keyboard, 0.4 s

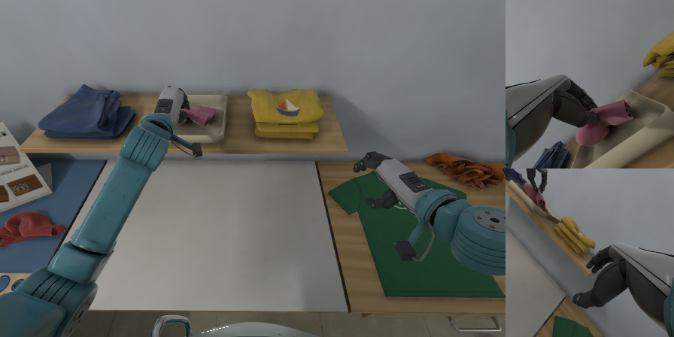R 250 416 306, -13 87 48, -23 -50 83, 59, tips 15 10 124, 21 84 125, 4 84 125. L -180 370 517, 1 71 71, -1 71 -71, 3, tips 13 -36 125, 20 -54 125, 5 -55 127. Base. Head 0 50. Camera 793, 0 76 65, 100 0 0

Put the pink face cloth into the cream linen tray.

L> f12 s5 k2 x3
